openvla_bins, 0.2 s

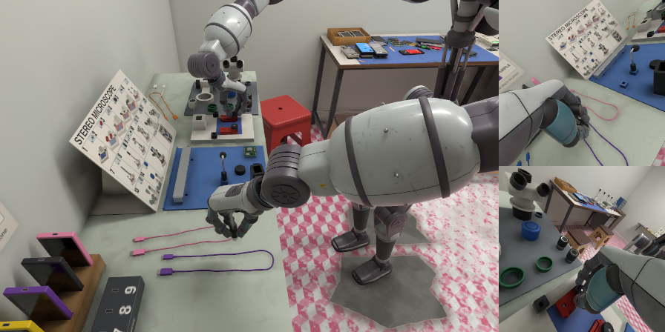R -62 -219 1205, 1 76 65, 86 -34 38, 18, tips 21 38 154, 34 77 154, 9 76 155. L -35 146 698, 0 76 65, 94 22 -26, 5, tips 21 -44 152, 34 -67 154, 9 -71 154. Base. Camera 1478, -1 -76 -65

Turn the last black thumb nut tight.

128 128 128 128 149 146 34 128 130 127 128 129 128 128 129 128 128 128 128 128 128 128 0 128 128 128 128 128 128 128 128 128 128 128 128
